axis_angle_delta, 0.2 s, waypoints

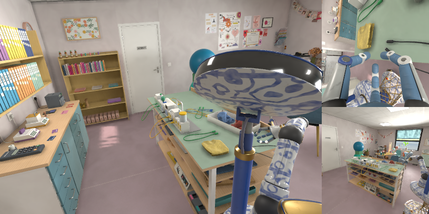R 580 -92 988, 19 80 -57, -13 -55 -82, 29, tips 0 -22 147, 19 11 146, -20 11 146. Base. Camera -547 278 1660, 90 23 -36, 22 -97 -8

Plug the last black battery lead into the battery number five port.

position: 0.2 0.3 -5.2; rotation: -0.88 0.34 -0.34 0.5; thumb: 0.0 -0.1 0.0; index: 0.0 0.0 0.0; middle: 0.0 0.0 0.0
base: 0.0 0.0 0.0
